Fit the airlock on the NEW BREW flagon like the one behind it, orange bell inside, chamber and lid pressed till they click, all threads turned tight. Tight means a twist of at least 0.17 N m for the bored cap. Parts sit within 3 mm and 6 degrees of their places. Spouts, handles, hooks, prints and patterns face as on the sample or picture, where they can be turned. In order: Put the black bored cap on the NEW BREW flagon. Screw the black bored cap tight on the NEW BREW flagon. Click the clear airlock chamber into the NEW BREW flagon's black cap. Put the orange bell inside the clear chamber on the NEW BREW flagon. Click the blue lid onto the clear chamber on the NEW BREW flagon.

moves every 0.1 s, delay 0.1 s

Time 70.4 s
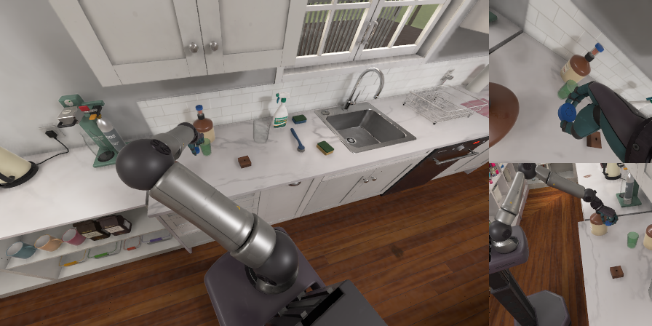C550 R435660404500600500489500599035t515522624i524572625m506572625r490542556l478541551e452569298

R463451478
R461454476
R459457475
R458461474
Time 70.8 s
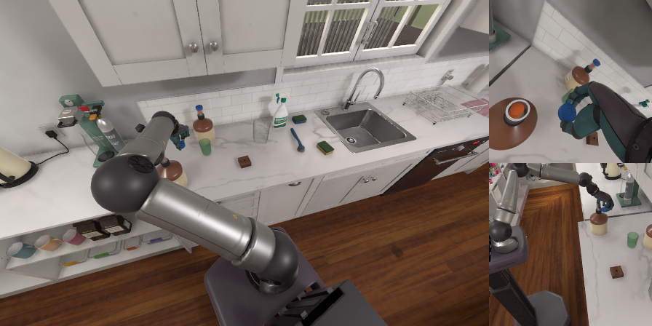C550 R421644396500600500489500599035t515522624i524572625m506572625r490542556l478541551e450568287

R457466473e490508477
R460474475
R468484480
R479492486
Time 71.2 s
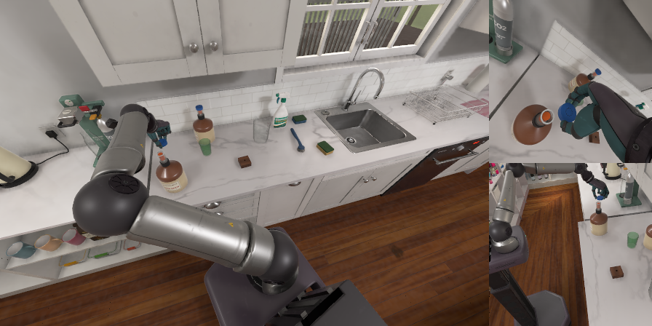C550 R407634388500600500489500599035t515522624i524572625m506572625r490542556l478541551e447570280

hold
hold
hold
R501499500
hold
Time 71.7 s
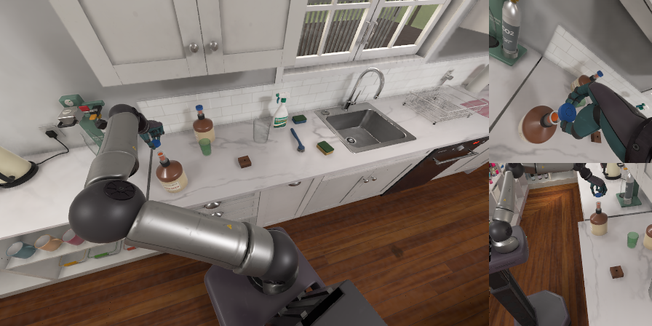C550 R404634386500600500489500599035t515522624i524572625m506572625r490542556l478541551e447571279

R501501500
R502509499
R502519499
R502527499
R502530499
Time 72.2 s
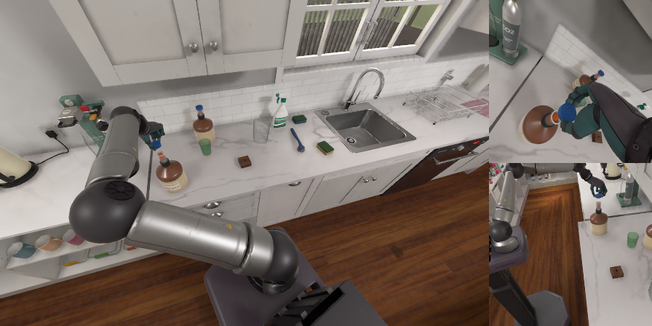C550 R404638386500600500489500599035t515522624i524572625m506572625r490542556l478541551e446572279

R502525499
R502518499
R502512499
R502509500
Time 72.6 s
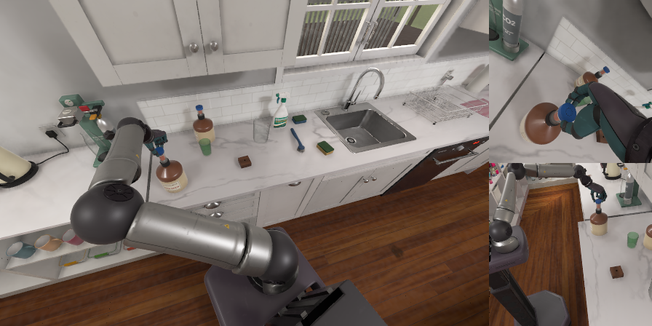C550 R404646386500600500489500599035t515522624i524572625m506572625r490542556l478541551e444575279

hold
hold
hold
hold
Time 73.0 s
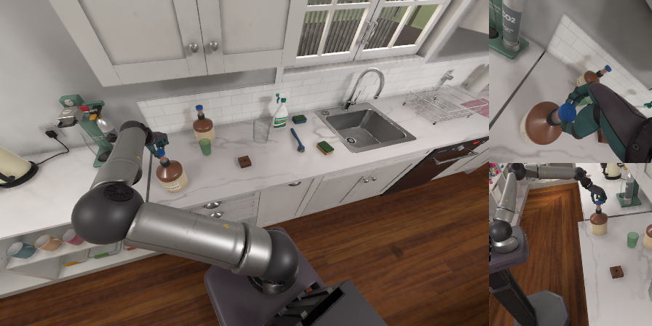C550 R404648386500600500489500599035t515522624i524572625m506572625r490542556l478541551e444575280

hold
hold
R502499499
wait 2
R502502500t503538485i498479494m499481493r500501500
R502505500t504540483i498478493m499480492
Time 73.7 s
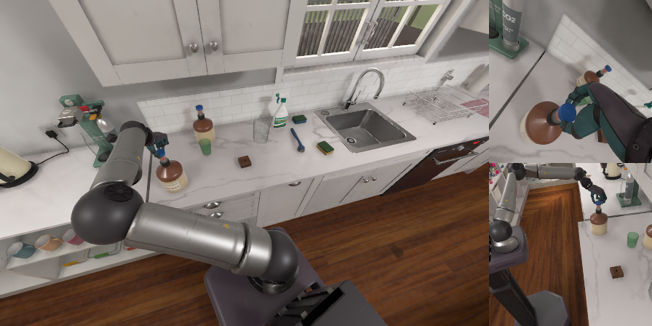C550 R404648386500600500489500599034t515523624i524572625m506572625r490542556l478541551e444575280

R502507500t504541483i497478493
R502508499m500479492
R502510499
R502513499
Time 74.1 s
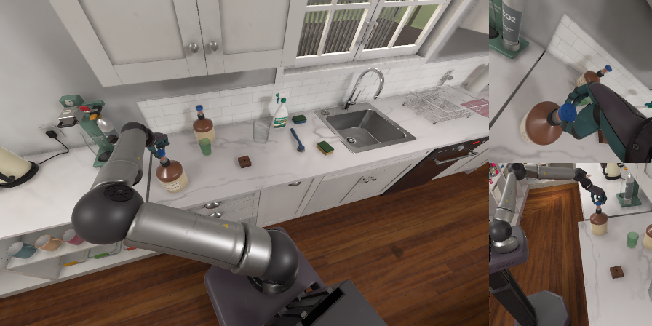C549 R404650387500600501489499599033t514523624i524571625m506571625r490543556l478541551e443576280

R502515499
R502517499
R502517499
hold
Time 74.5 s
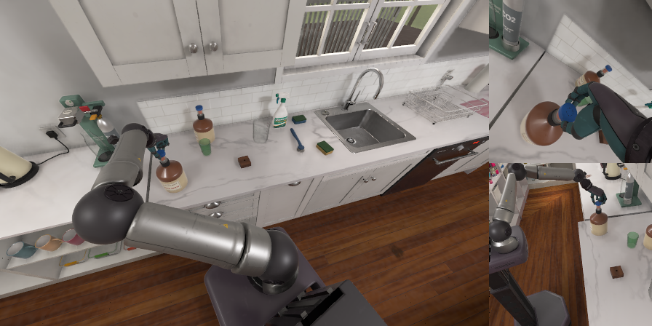C549 R403650387499600501489498599033t514522624i524571625m506571624r490543556l478541551e443576281

hold
R502509499
R502503499
R502499499
R502495499
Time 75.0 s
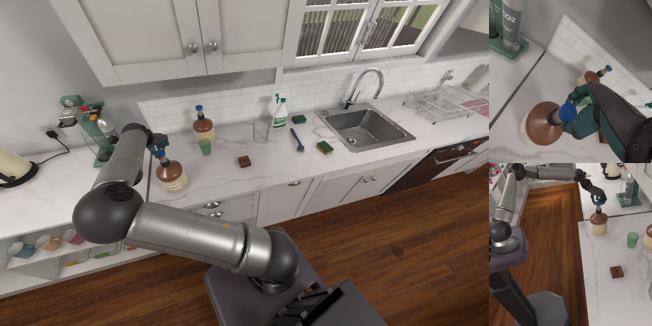C550 R404650387500600501489499599034t514522624i524571625m506571624r490543556l478541551e443575280

R502495499e498502498
Re498502499
R502496499500500500500
hold
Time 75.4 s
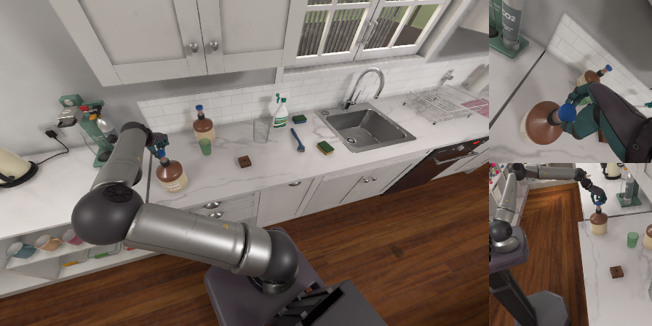C550 R404649386500600500489500599034t514522624i524571625m506571625r490543556l478541551e444576279

hold
Rt504533489i498484496m499484495
R502498499t501512498i499494499m500494499
Rt500499500i500501500m500501500
Rt500497500i500503500m500503500
Rt500496500i500504500m500504500
R502497500t500489500i499510500m500510500r500498503l500500503
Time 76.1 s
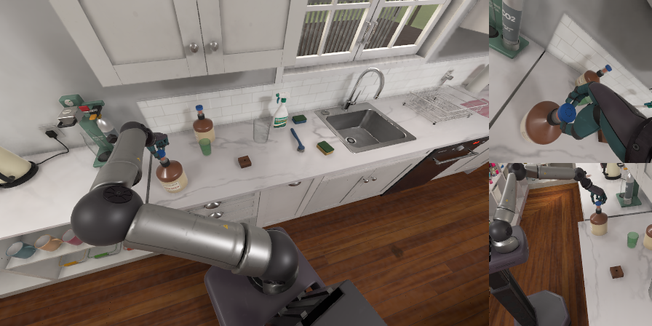C550 R404649386500600500489500599041t515519624i524575625m506575626r490543556l478541551e443576279

R503486499t500492500m500508500r500497504l500499503
R505474497t500496500i500503500m500503500r500498506l501498506
R513466488t500501500l501499503
R521465480i500498500l500500503
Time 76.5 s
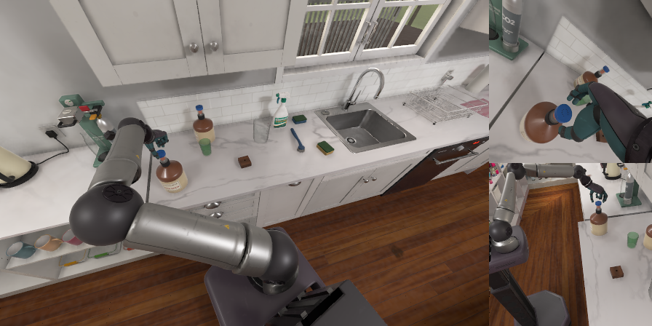C550 R406642385500600500489500599055t515512625i524582625m506581626r490540562l478540556e446572278

R525472476r500500502l500500502
R523480479r500500502
R516489486r500500502
Rr500500502l501500501
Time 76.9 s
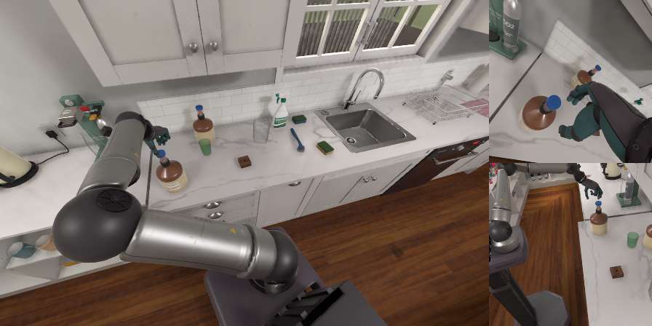C550 R412634378500600500489500599053t515513625i524581625m506581626r490540565l478540558e451564271

hold
hold
Rl500499501
hold
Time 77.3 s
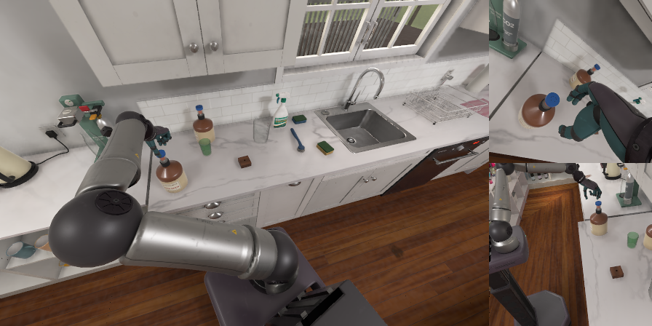C550 R413634378500600500489500599053t515513625i524581625m506581626r490540566l479539559e452564270

hold
hold
hold
hold
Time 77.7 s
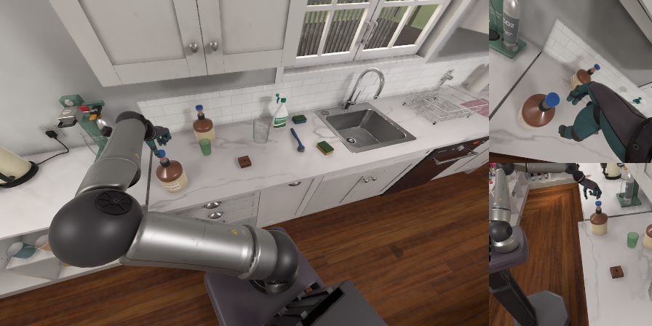C550 R413634378500600500489500599053t515513625i524581625m506581626r490540566l479539560e452564270

hold
hold
hold
hold
